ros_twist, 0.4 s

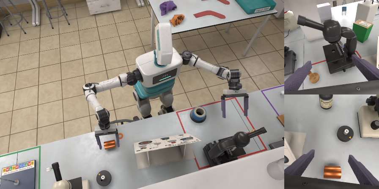R 435 -563 183, 43 -13 -89, -29 -96 0, 107. L 636 235 317, 73 -27 -63, -35 -94 0, 128. Base. Camera 893 -500 1449, -49 20 -85, 42 91 -3

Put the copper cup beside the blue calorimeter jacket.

right_twist: {linear: {x: -0.066, y: -0.014, z: -0.028}, angular: {x: 0.16, y: 0.35, z: -0.59}}
right_gripper: {position: 0.103}
left_twist: {linear: {x: 0.000, y: 0.000, z: 0.000}, angular: {x: 0.00, y: 0.00, z: 0.00}}
left_gripper: {position: 0.128}
cmd_vel: {linear: {x: 0.000, y: 0.000}, angular: {z: 0.000}}
